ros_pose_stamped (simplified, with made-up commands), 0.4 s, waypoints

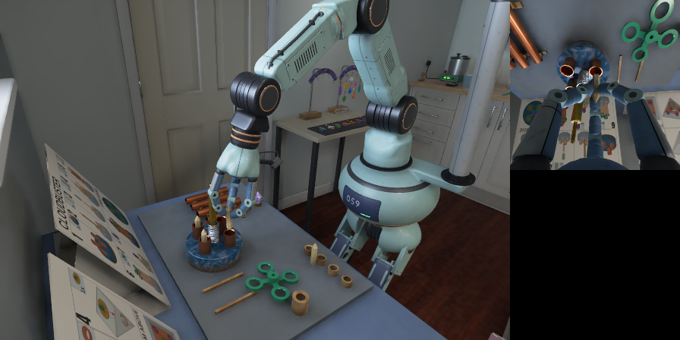R 596 25 142, 24 -4 -97, 63 77 12, 9, tips 0 -11 147, 12 7 146, -11 7 146. Base. Camera 896 515 509, -54 -72 -43, -80 60 1
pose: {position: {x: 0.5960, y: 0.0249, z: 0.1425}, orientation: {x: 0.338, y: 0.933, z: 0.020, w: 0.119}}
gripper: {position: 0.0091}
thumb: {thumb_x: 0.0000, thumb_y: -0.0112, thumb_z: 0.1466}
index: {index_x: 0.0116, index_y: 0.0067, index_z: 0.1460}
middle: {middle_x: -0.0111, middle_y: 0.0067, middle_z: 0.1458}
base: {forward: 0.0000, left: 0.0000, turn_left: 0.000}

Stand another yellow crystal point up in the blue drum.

pose: {position: {x: 0.5949, y: 0.0247, z: 0.1343}, orientation: {x: 0.339, y: 0.931, z: 0.034, w: 0.132}}
gripper: {position: 0.0000}
thumb: {thumb_x: 0.0000, thumb_y: -0.0083, thumb_z: 0.1445}
index: {index_x: 0.0072, index_y: 0.0039, index_z: 0.1435}
middle: {middle_x: -0.0089, middle_y: 0.0054, middle_z: 0.1447}
